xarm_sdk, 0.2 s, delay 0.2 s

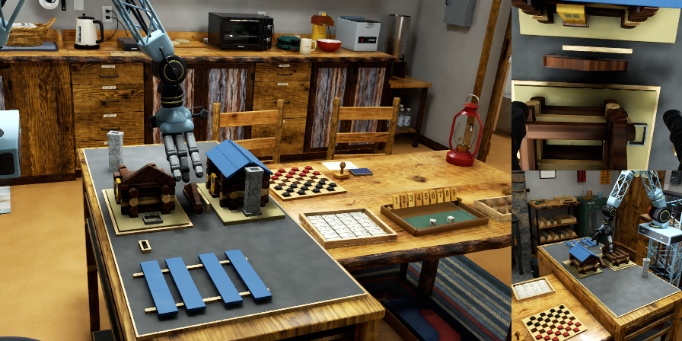R 588 -46 1011, 9 -3 -100, 0 -100 3, 152, tips 0 -90 176, 30 125 157, 0 89 178, -30 125 157. Camera 226 -1469 1564, 37 86 -36, 93 -37 7
arm.set_servo_cartesian([587.6, -45.9, 1010.9, 178.5, -5.4, 0.1])
arm.set_gripper_position(850)
arm.move_thumb(0.0, -90.2, 176.1)
arm.move_index(30.3, 124.7, 157.1)
arm.move_middle(0.0, 88.8, 178.2)
arm.move_ring(-30.3, 124.8, 156.9)

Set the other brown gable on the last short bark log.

arm.set_servo_cartesian([606.9, -38.8, 991.8, 179.0, -7.0, 0.1])
arm.move_thumb(0.0, -92.5, 176.1)
arm.move_index(30.3, 124.3, 157.3)
arm.move_middle(0.0, 90.4, 178.2)
arm.move_ring(-30.3, 124.4, 157.3)
